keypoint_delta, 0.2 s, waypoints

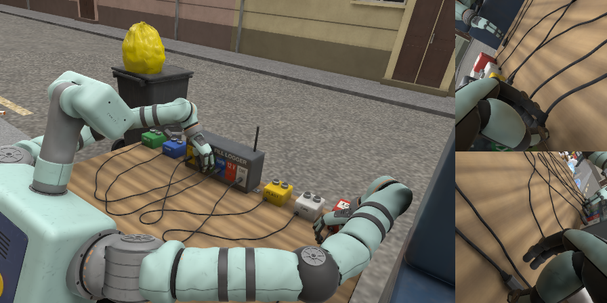R 319 530 645, 11 99 8, -86 5 51, 38, tips 13 14 104, 20 65 106, 5 65 105. L -29 519 966, 10 99 12, -76 0 65, 8, tips 13 -27 104, 21 -47 106, 5 -49 106. Base. Camera 575, 4 42 91, 99 -10 0

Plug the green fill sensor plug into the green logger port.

R501500500495501504502500499t500501501i500500500m500500500 L501501503506499493493499504t501479492i497510496m500511494 B500500500
